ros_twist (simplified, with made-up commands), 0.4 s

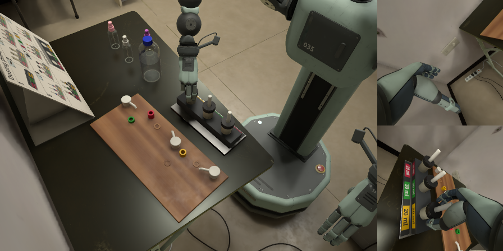R 401 -233 95, -1 -1 -100, 71 71 -1, 45, tips 12 10 105, 20 68 105, 5 68 105, -8 34 52. L 486 281 216, 0 0 -100, -100 0 0, 81, tips 13 10 103, 18 -89 104, 3 -89 105, -11 -90 102. Base. Camera 845 209 827, -39 -40 -83, -73 69 1

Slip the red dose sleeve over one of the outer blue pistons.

right_twist: {linear: {x: 0.000, y: 0.000, z: 0.056}, angular: {x: 0.00, y: 0.00, z: 0.00}}
right_gripper: {position: 0.046}
right_thumb: {thumb_x: 0.000, thumb_y: 0.000, thumb_z: 0.000}
right_index: {index_x: 0.000, index_y: 0.000, index_z: 0.000}
right_middle: {middle_x: 0.000, middle_y: 0.000, middle_z: 0.000}
right_ring: {ring_x: 0.000, ring_y: 0.000, ring_z: 0.005}
left_twist: {linear: {x: 0.000, y: 0.000, z: 0.000}, angular: {x: 0.00, y: 0.00, z: 0.00}}
left_gripper: {position: 0.081}
left_thumb: {thumb_x: 0.000, thumb_y: 0.000, thumb_z: 0.000}
left_index: {index_x: 0.000, index_y: 0.000, index_z: 0.000}
left_middle: {middle_x: 0.000, middle_y: 0.000, middle_z: 0.000}
left_ring: {ring_x: 0.000, ring_y: 0.000, ring_z: 0.000}
cmd_vel: {linear: {x: 0.000, y: 0.000}, angular: {z: 0.000}}
